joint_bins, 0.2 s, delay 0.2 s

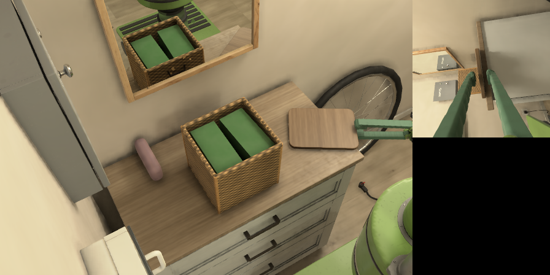R joints 59 103 54 66 100 -69, 544 -238 5, 55 84 0, 0 0 -100, 37. Torso joints 112. Camera -107 649 1307, 56 -23 -80, -47 -88 -8

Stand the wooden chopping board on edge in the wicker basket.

126 127 131 130 126 126 66 128
